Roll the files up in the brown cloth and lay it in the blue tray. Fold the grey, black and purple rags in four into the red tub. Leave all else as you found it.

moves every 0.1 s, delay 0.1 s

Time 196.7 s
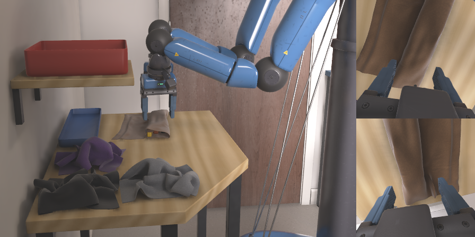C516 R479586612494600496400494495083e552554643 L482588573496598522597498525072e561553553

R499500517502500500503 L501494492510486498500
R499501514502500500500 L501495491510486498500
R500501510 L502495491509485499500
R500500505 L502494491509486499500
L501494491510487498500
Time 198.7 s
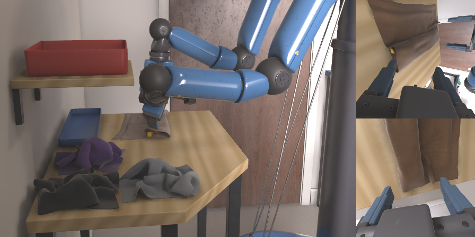C516 R479586620493600499400493494090e553555646 L483582557499555583529420553072e558551535

L499498493511492490500
L498498493511492489500
L498499494511493490500
L498506497509494492500
L498514500506496494500
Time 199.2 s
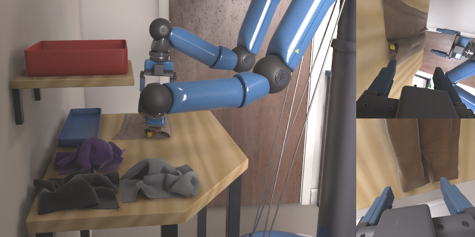C516 R479586620493600499400493494090e553555646 L482580553496536593505407537072e557549531

L499516502503498497500
L499513503501499499500
L500507503
hold
hold
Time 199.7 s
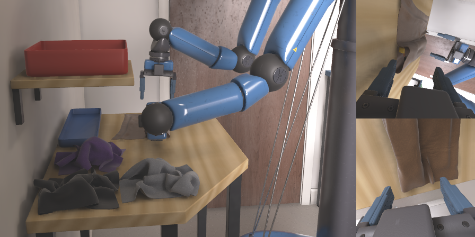C516 R479586620493600499400493494090e553555646 L481587554494531595498405531072e555548530

hold
R500500500501501500491 L499500502
R501501501 L498501505
R502509504500500498500 L497501508
R504518508500499497500 L496501510
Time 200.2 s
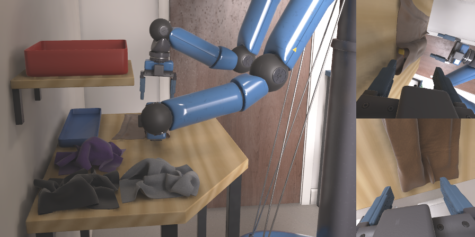C516 R479586621494600500400494495090e553555645 L480588555494531595498405531072e555548530

R505522511500500496491 L496501511
R504522510500500496500 L497501512
R503518506 L498501512
R502513503500500499500 L499500511
R501509501 L500499511
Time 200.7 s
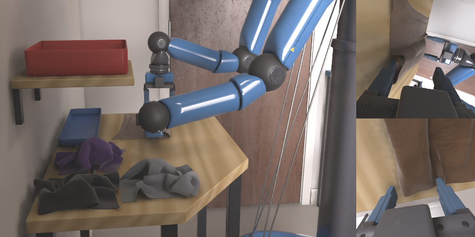C516 R481597625500600500400500495076e556556648 L479588562494531595498405531072e554548533

R500505500 L500500512
R500502500 L500500512
L500500512
L500500509
L500500506
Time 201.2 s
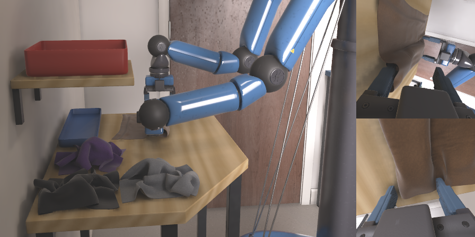C516 R481600625500600500400500495076e556556648 L478588568494531595498405531072e556549536

L500499504
hold
hold
hold
R499500500500500500493 L500500497
